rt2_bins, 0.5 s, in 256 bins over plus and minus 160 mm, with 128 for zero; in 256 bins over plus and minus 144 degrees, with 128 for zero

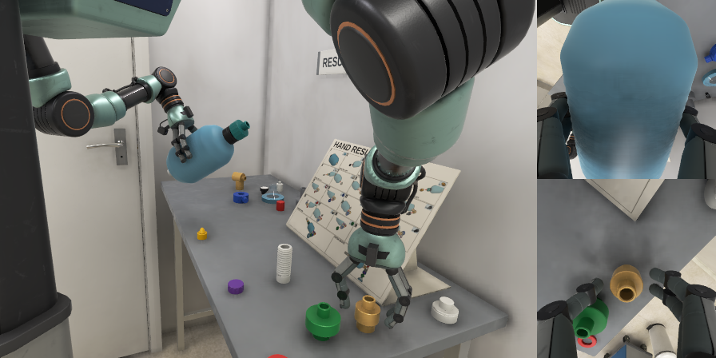R 231 -442 40, 0 0 -100, -4 -100 0, 60, tips 0 -39 146, 12 38 147, -12 38 147. L 476 94 213, -2 -57 -82, 100 7 -7, 117, tips 0 67 146, 12 -67 147, -12 -67 147. Base. Camera -306 -484 396, 88 40 -25, 42 -91 4

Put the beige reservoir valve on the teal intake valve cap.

0 128 128 128 128 128 128 180 128 138 128 128 118 128 128 118 128 128 128 128 128 128 128 48 128 128 128 128 128 128 128 128 128 128 128 128
